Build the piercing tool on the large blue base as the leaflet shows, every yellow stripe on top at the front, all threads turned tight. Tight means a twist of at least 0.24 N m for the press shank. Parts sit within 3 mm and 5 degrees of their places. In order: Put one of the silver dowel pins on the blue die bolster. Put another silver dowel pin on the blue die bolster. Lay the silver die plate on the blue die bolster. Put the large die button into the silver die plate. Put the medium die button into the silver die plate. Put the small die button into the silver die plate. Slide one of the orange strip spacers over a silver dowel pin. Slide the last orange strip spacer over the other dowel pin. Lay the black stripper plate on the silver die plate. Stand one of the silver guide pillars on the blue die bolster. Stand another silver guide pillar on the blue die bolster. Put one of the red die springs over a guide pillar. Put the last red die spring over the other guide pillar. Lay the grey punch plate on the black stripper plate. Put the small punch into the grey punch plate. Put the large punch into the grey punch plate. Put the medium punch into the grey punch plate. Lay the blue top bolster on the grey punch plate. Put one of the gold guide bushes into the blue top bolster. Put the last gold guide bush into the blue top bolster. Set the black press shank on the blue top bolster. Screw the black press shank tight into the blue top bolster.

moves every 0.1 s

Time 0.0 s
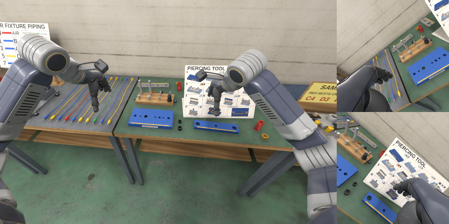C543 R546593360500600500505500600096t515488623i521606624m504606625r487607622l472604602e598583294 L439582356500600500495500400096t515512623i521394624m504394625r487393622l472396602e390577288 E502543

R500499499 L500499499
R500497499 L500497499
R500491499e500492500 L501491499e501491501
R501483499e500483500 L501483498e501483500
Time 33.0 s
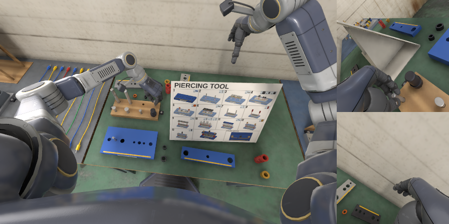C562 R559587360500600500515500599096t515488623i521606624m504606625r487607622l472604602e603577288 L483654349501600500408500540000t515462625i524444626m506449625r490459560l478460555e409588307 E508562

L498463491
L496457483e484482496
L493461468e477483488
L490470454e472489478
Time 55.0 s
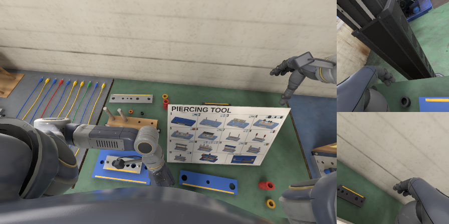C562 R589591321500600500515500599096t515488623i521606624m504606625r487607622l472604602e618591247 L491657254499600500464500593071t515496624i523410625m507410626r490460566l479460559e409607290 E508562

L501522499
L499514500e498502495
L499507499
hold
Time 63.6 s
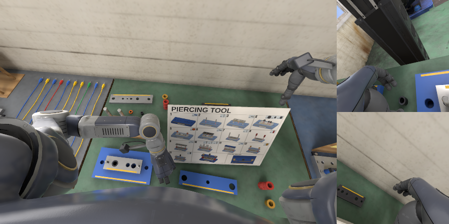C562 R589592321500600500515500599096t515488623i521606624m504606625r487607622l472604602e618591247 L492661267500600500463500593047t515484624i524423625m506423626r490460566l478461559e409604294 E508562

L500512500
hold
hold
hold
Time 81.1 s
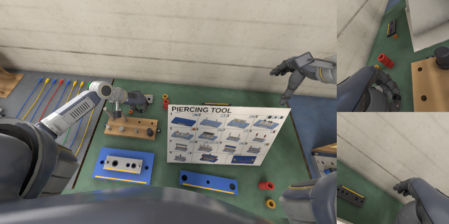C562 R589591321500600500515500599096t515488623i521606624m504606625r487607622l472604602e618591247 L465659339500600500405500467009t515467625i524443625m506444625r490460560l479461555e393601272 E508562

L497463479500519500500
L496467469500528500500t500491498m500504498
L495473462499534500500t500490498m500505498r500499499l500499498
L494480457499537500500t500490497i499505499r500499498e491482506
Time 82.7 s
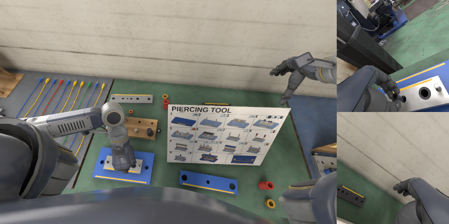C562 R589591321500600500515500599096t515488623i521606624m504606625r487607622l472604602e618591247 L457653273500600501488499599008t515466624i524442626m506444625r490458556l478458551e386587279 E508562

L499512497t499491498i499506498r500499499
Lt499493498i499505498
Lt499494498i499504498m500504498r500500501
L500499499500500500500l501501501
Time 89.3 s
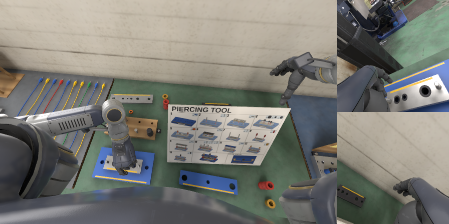C562 R589591321500600500515500599096t515488623i521606624m504606625r487607622l472604602e618591247 L458650276500600500487500599050t515499624i515411623m506457575r490460566l479461560e387586281 E508562

L511499537500494502500t500489493i500513485
L513500549499487503500t500488485
L514500556499480503500t501490485i500503492
L514500559499476504500t500496492i501502496e516503522
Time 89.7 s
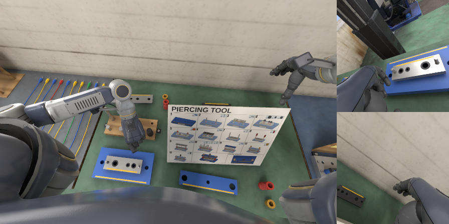C562 R589591321500600500515500599096t515488623i521606624m504606625r487607622l472604602e618591247 L464650299496600497465501594032t516485609i515420610m506457575r490460566l479461560e393590289 E508562

L512500560498474505500t499499499i500501500r500499500e517500524
L508500561498473505500t500495500i501507498m500500498r500499499l500500498e517498523
L503500561498473504500t500498499i500502499m500500499r500499500l501500500e515497520
L494500556498475504500t501494498i501505498m500500498r500500498l500499498e511495516
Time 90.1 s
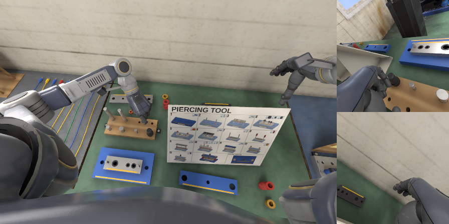C562 R589591321500600500515500599096t515488623i521606624m504606625r487607622l472604602e618591246 L467650325491599490431501572026t516482608i516425608m506457573r490459565l479461559e401589299 E508562

L484501548498478503500t500502498i499497499m500500501r500500501l500500501e507495511
L473504535498480502500i500497500l500500501e499497501
L466509524498482502500e494500494
L468521516499485502500e497505493
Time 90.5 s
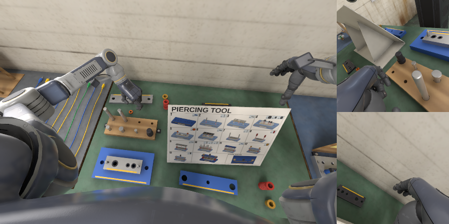C562 R589591321500600500515500599096t515488623i521606624m504606625r487607622l472604602e618591246 L455653340491598483413501549029t516484607i516422608m506457574r490460566l478461560e401588301 E508562

L475532510499488502500e503510496
L485533505499493501500e507511499
L494528502500497501500e509510502
L499520500e508507502
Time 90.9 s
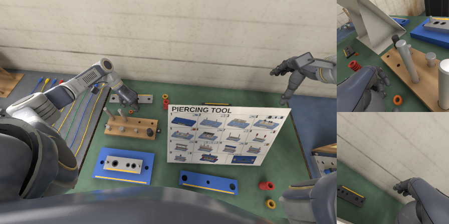C562 R589591321500600500515500599096t515488623i521606624m504606625r487607622l472604602e619591246 L450666342492598480408500540029t516484607i516422608m506457574r490459566l479461560e404592299 E508562

L500513499
hold
L499501499
hold
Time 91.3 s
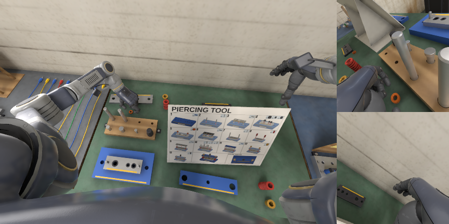C562 R589591321500600500515500599096t515488623i521606624m504606625r487607622l472604602e618591246 L450669342491598481409500541029t516484607i516422608m506457574r490459566l479461560e405594300 E508562

hold
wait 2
L501499499
L501498499
hold
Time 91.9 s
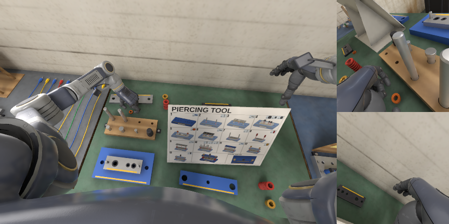C562 R589591321500600500515500599096t515488623i521606624m504606625r487607622l472604602e618591246 L450669342491598481409500540029t516484607i516422608m506457574r490459566l479461560e405594300 E508562

L500499499
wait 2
L500506498500499500500t501495500i500505500
L500511498
L500512498i501505500
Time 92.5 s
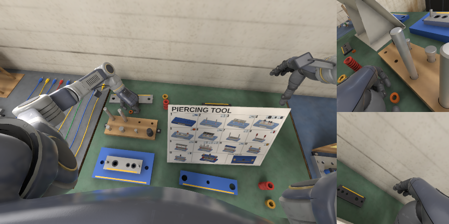C562 R589591321500600500515500599096t515488623i521606624m504606625r487607622l472604602e618591246 L450671342492598481408500540024t516480607i516426608m506457574r490459566l478461560e406595300 E508562

L500511498500500499500t500497500i500505500
Li500505500
L500502499i500505500
Lt500498500i501505500
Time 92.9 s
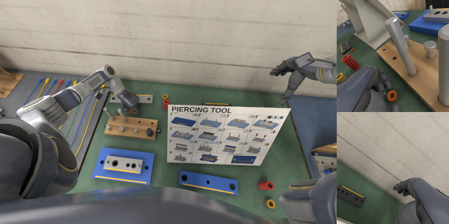C562 R589591321500600500515500599096t515488623i521606624m504606625r487607622l472604602e618591247 L450674342492598481408500540019t517478606i517432608m506457574r490459566l479461560e407596300 E508562

Lt500496500i501505500
Li501505500
L500501498t500495500i500505500
Li500505500
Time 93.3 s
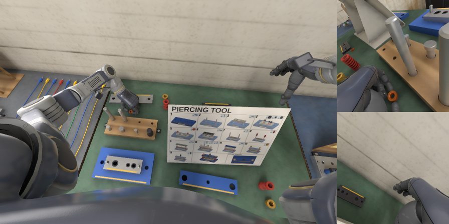C562 R589591321500600500515500599096t515488623i521606624m504606625r487607622l472604602e618591246 L450674342492598481408500540013t517475606i518438608m506457574r490459566l479461560e407596300 E508562

Lt500496500i500505500
Lt500496501i501505500
Lt500499500i500501499
Lt500498499i501503498m500500498r500500498l500500498
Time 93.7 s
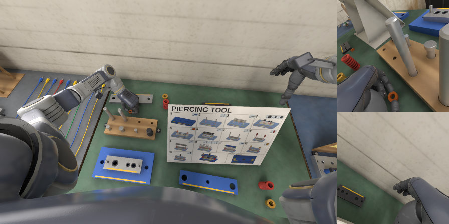C562 R589591321500600500515500599096t515488623i521606624m504606625r487607622l472604602e618591247 L450674342492598481408501540009t518472606i518440608m506457574r490459566l478461560e407596300 E508562

Lt500497498i501504497m500500497r500500497l501500497
Lt500496499i501506498m500500497
Lm500500497r500500497l501499497
L500500498m500500497r500500497
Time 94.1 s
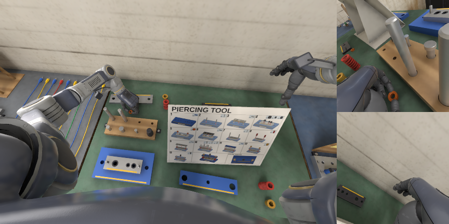C562 R589591321500600500515500599096t515488623i521606624m504606625r487607622l472604602e618591246 L450674342492598481408501540008t518470607i518439608m507456570r490460562l479460556e407596300 E508562

L500496498
L500490498m500500497r500500497l500500498
L500480499500501500500t499499498i501505497m500500497l500500498
L501472498500504500500t499500499i500504498r500499498l500499498e492487503
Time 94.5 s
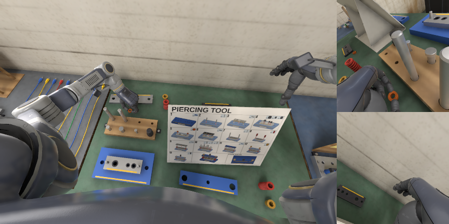C562 R589591321500600500515500599096t515488623i521606624m504606625r487607622l472604602e618591246 L450668342492598481409501541008t518470607i518439609m507456567r490460559l479460553e405595299 E508562

L504465494500510500500l500499500e492482507
L509460490500515500500i501504498m500500501r500499501l500500501
L517464483500520500500
L524472475500523500500
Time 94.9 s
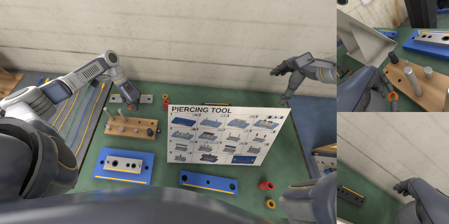C562 R589591321500600500515500599096t515488623i521606624m504606625r487607622l472604602e619591246 L456652336488598484422500563008t517471607i518440608m507456567r490459560l478460554e402588302 E508562

L525484466500524501500t500498499i501505498e506494509
L520493459500525501500m500499499r500500499l500500499e504497506
L506498450499526500500l500499499e497500497
L490498444499525500500t500499499e487500487
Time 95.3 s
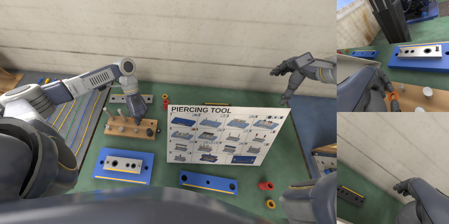C562 R589591321500600500515500599096t515488623i521606624m504606625r487607622l472604602e618591246 L461649317481598490452499588008t518471607i518440609m506456566r490459559l478459553e402586303 E508562

L478498444499517500500e477499476
L471498446499509499500t500498498e471499465
L467497448i501506497m500500499r499499499e468496457
L465498450t500497498m500500498r499499498l500500499e469492452
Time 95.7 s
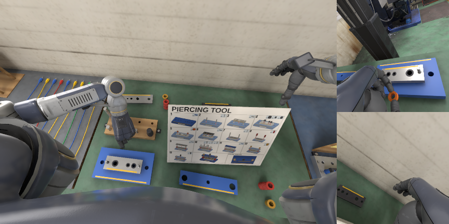C562 R589591321500600500515500599096t515488623i521606624m504606625r487607622l472604602e619591247 L448648294481598493464500593008t518471606i518440609m506455566r490458558l478459553e390585289 E508562

L465501451l500500498e473489450
L468504454m500500498r500499498
L475511465
L483517477
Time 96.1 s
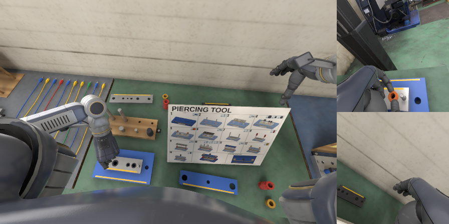C562 R589591321500600500515500599096t515488623i521606624m504606625r487607622l472604602e619591247 L436652277481598492464500593008t518470607i519439609m507455563r490457556l478459551e380580268 E508562

L491516488500500501500
L497513496
L499507499t499498498i500505497
L500502499t499500499i500504498m500500501r500500501l501500501
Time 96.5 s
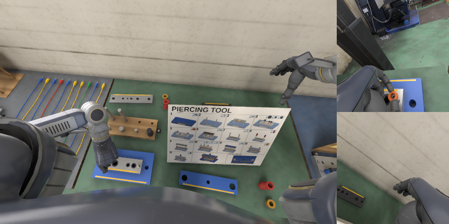C562 R589591321500600500515500599096t515488623i521606624m504606625r487607622l472604602e619591247 L434656275480598493464500593008t518470606i518439609m507455563r490457556l478459551e380581265 E508562

Lm500500502r500501502l501500502
Lm500500503r500501503
Lm500501503l500501502
L501501499
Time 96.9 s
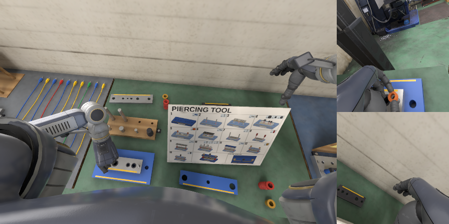C562 R589591321500600500515500599096t515488623i521606624m504606625r487607622l472604602e619591247 L434656275480598493464500593009t517471606i518440608m507456567r490458559l478459554e380581265 E508562

L502503499
L502505498
L501505498
L500504499
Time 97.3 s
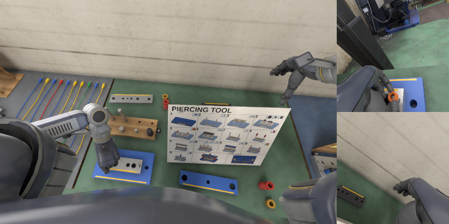C562 R589591321500600500515500599096t515488623i521606624m504606625r487607622l472604602e619591247 L435658275480598492464500593008t517471606i518440608m507457567r490458559l478460554e381583265 E508562

L499503500
hold
hold
hold
L500503499
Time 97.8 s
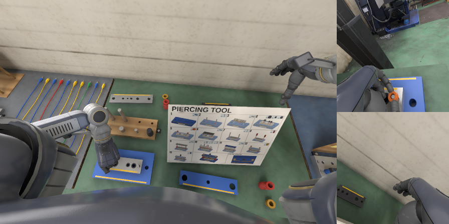C562 R589591321500600500515500599096t515488623i521606624m504606625r487607622l472604602e619591247 L435659275480598493464500593008t517471606i518440608m507457567r490458559l478460554e381583266 E508562

L500506499
L500507499
L500507499
L500506499
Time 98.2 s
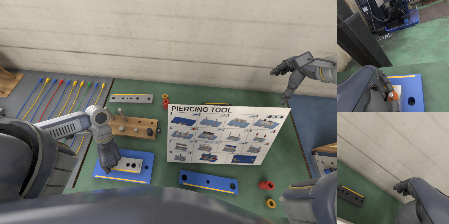C562 R589591321500600500515500599096t515488623i521606624m504606625r487607622l472604602e619591247 L435662275480598492464500593008t517471606i518440608m507457567r490458559l478460554e381584266 E508562

L500504499
L500502499
hold
hold
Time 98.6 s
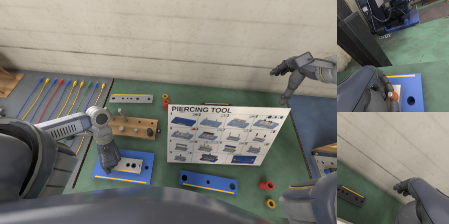C562 R589591321500600500515500599096t515488623i521606624m504606625r487607622l472604602e619591247 L435663275480598492464500593008t517471606i518440608m507457567r490458559l478460554e382585266 E508562

L500499499i500503499m500500501r500501501l501500501
L500498499i500501500m500500501r500500501l500500501
Lt500501500i500499500m500500499r500500499l500500499
L500497499t500503500i500498499m500500499r500499499l500500499
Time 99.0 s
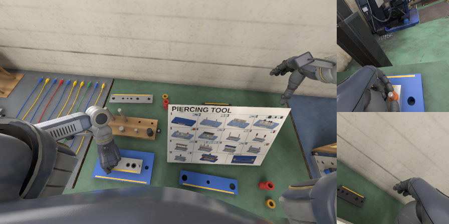C562 R589591321500600500515500599096t515488623i521606624m504606625r487607622l472604602e619591247 L435663275480598493464500593010t517472606i518439609m507457567r490458560l478460554e382585266 E508562

L500491499t500504501i500497499
L500484500t499505500i499496500
L502476502t498511502i498486500m500500504r500500502l500500502
L506471507t498509501i498486500m500500505r500500503
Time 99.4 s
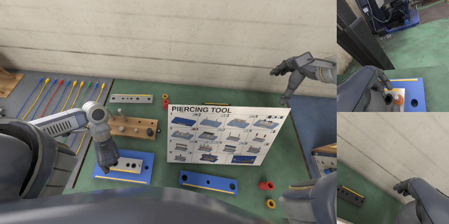C562 R589591321500600500515500599096t515488623i521606624m504606625r487607622l472604602e619591247 L436654276480598493464500593023t516481608i517429608m507457569r490458560l478460555e380582266 E508562

L517475521500499499500t499506500m500500506r500500502
L527484536500497499500r500500502l500500502
L535493546500495499500r500500502
L539498550501494498500m500500501e527514548
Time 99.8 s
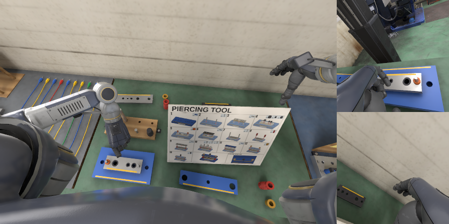C562 R589591321500600500515500599096t515488623i521606624m504606625r487607622l472604602e619591247 L449648293483598492458500591030t515484607i516422608m507457573r490458563l478460557e386586280 E508562

L542500549502493497500r500500502l501500502e529511544
L543501547502491497500r500501501e531509540
L545501545503491496500r500501501e533508537
L547501544503491496500r500501501l500501501e535505535
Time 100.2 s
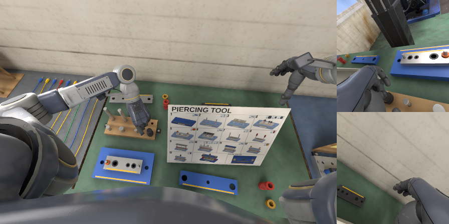C562 R589591321500600500515500599096t515488623i521606624m504606625r487607622l472604602e618591247 L468648314488599492447500585030t515484607i516422608m507457574r490459565l479460559e400590298 E508562

L550501541503490496500e537504532
L553501538503490496500r500501501e538502529
L555502533504490497500e540501527
L557501529504490497500e542499524
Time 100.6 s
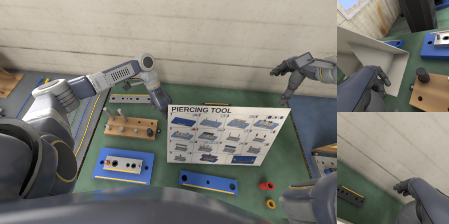C562 R589591321500600500515500599096t515488623i521606624m504606625r487607622l472604602e618591246 L492649329493600494435500576030t515484607i516422608m507457574r490460566l478461559e417590311 E508562

L559501523504491497500e543499520
L561502519504491497500e544499517
L562506516504491497500e547499514
L561510515504492497500e550499510
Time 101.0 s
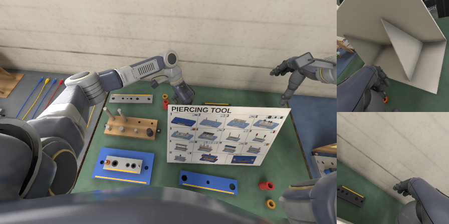C562 R589591321500600500515500599096t515488623i521606624m504606625r487607622l472604602e618591246 L520651337498600497426500567030t515484607i516422608m507457574r490460566l478461559e437590319 E508562

L556519513503493497500e552501504
L548528511503495498500e553503499
L531533507502497499500e543505495
L515531504
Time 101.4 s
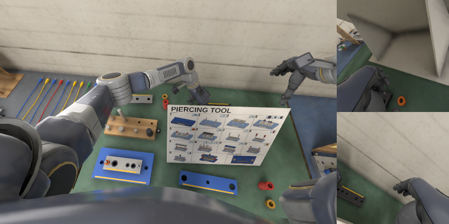C562 R588591321500600500515500599096t515488623i521606624m504606625r487607622l472604602e618591246 L538663341499600498422501562030t515484607i516422608m507457574r490460566l478461559e458591318 E508562

L504524503502499499500
L499515501
L498508499
hold
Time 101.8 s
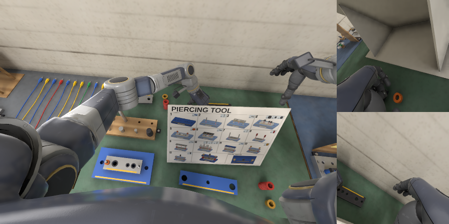C562 R588591321500600500515500599096t515488623i521606624m504606625r487607622l472604602e618591246 L539669342500600500422500562030t515484607i516422608m507457574r490460566l478461559e463593316 E508562

hold
hold
hold
hold
L497499500
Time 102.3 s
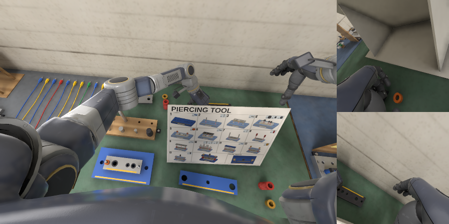C562 R588591321500600500515500599096t515488623i521606624m504606625r487607622l472604602e618591246 L539669342500600500422500562030t515484607i516422608m507457574r490460566l478461559e463593316 E508562

hold
hold
hold
L499504498t501496499i501504499
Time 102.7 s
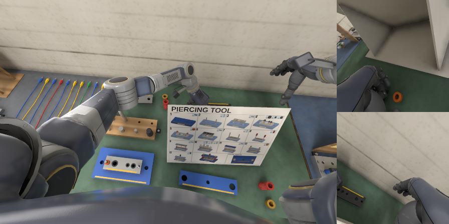C562 R588591321500600500515500599096t515488623i521606624m504606625r487607622l472604602e618591246 L538669342500600500422500562030t515484607i516422608m507457574r490460566l478461559e463593316 E508562

L498510498
L498511498500501500500t501495500i501505500
L499509499t500496500i500505500
L499505498t500497500i500505500
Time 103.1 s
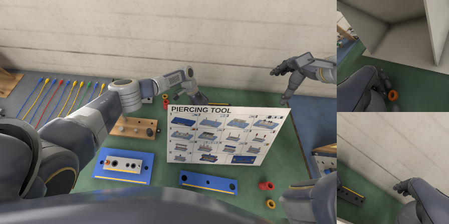C562 R588591321500600500515500599096t515488623i521606624m504606625r487607622l472604602e618591246 L538674342500600500422500563021t516479607i517429607m507457574r490460566l478461559e466594315 E508562

Li500505500
L498500499t501498500i501505501
Lt501497500i501504501
Lt501496500i501504500
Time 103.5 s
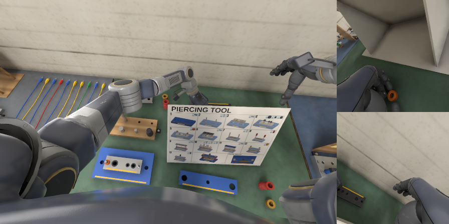C562 R588591321500600500515500599096t515488623i521606624m504606625r487607622l472604602e618591247 L538674342500600500422500563015t517476606i518434608m507457574r490460566l478461559e466594315 E508562

Lt500496500i500505500
Lt500496500i500505500
Li500504501
Lt500496500
Lt500500499i500501499
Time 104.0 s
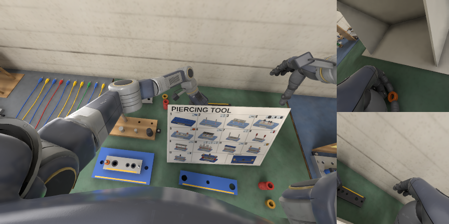C562 R588591321500600500515500599096t515488623i521606624m504606625r487607622l472604602e618591247 L538674342500600500422500563009t517471607i518439608m507457574r490460566l478461559e466594315 E508562

Lt501497498i501503498m500500497r500500497l501499498
Li501504498
Lm500500497r500500497l501499497
Lt499499500i500503500m500500497r500500497
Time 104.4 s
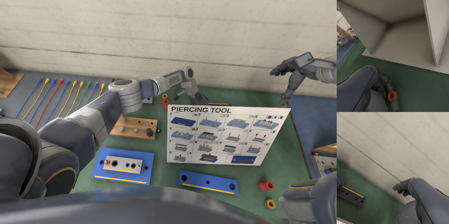C562 R588591321500600500515500599096t515488623i521606624m504606625r487607622l472604602e618591246 L538674342500600500422500563008t518471606i518439607m507457571r490460563l479460557e466594315 E508562

L499499498i500504499m500500497l500500498
L499494499t499498499m500500497r500500497l500500498
L499489499m500500497l500500498
L499480499t500500499i500503499m500499498r500499498l500499498
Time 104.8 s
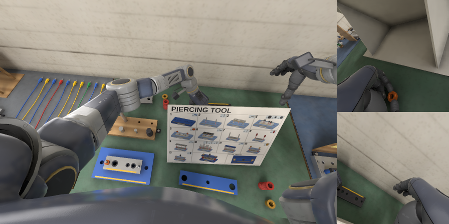C562 R588591321500600500515500599096t515488623i521606624m504606625r487607622l472604602e618591246 L538671342500600500422500563008t517470607i518439608m507457567r490460560l479460554e465594315 E508562

L498473498
L497463498m500500501r500499500l500500501e483487510
L497454497r500500501e482483512
L496446496e481481511
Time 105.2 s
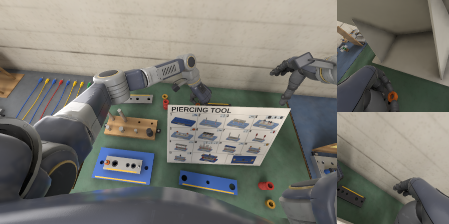C562 R588591321500600500515500599096t515488623i521606624m504606625r487607622l472604602e618591246 L538653341500600500422500563009t517471606i518439608m507456567r490459560l478460554e457589319 E508562

L494442494e481480511
L491442491t500498499i501503498e480479510
L489443489r500499500l501500499e481479508
L486443486i501504498m500499499r500499499e481480506
